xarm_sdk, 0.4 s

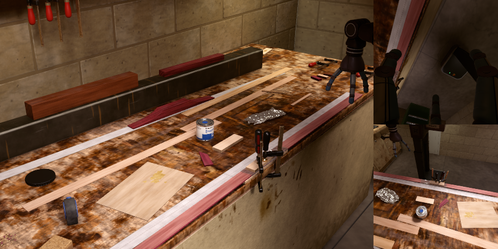R -195 -584 210, 0 0 -100, 0 100 0, 142, tips 0 -82 147, 71 41 147, -71 41 147. Camera 1442 9 841, -68 -59 -42, -65 76 -1
arm.set_servo_cartesian([-194.7, -584.2, 209.9, 180.0, 0.0, -180.0])
arm.set_gripper_position(850)
arm.move_thumb(0.0, -81.8, 146.7)
arm.move_index(70.7, 40.8, 146.8)
arm.move_middle(-70.7, 40.8, 146.8)

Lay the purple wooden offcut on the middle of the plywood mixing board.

arm.set_servo_cartesian([-180.9, -593.3, 210.3, 182.8, -0.9, -179.3])
arm.set_gripper_position(810)
arm.move_thumb(0.0, -72.8, 146.7)
arm.move_index(63.2, 36.3, 146.8)
arm.move_middle(-63.2, 36.3, 146.8)
